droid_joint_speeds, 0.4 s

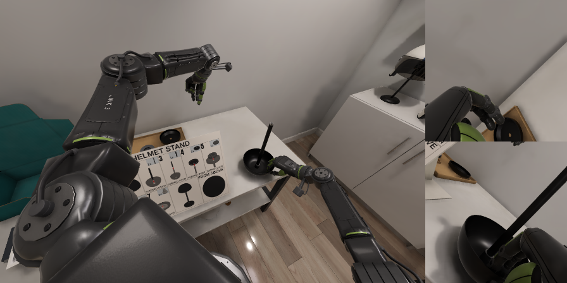R joints 47 5 -50 46 92 -47 -72, 571 69 50, 9 35 -93, 25 90 37, 0, tips 14 38 124, 22 51 124, 6 52 126, -10 43 56, -22 41 51. L joints 104 49 -111 62 71 -87 69, 562 498 279, -27 -1 -96, -47 -87 14, 32, tips 15 -23 124, 24 -70 125, 6 -71 125, -10 -40 66, -21 -39 60. Torso joints 465. Base. Head 37 46. Camera 89 51 674, 55 41 -73, 60 -80 0

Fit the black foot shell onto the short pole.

[0.00, 0.00, 0.00, -0.01, 0.00, 0.00, -0.01, 0.99, 0.000, 0.000, 0.000, 0.000, 0.000, 0.000, 0.000, 0.000, 0.000, 0.000, 0.000, 0.000, 0.000, 0.000, 0.000, -0.21, 0.32, -0.14, 0.13, -0.16, 0.20, 0.73, 0.67, 0.000, 0.000, 0.000, 0.000, 0.000, 0.000, 0.000, 0.000, 0.000, 0.000, 0.000, 0.000, 0.000, 0.000, 0.000, 0.000, 0.000, 0.000, 0.000, 0.00, 0.00]
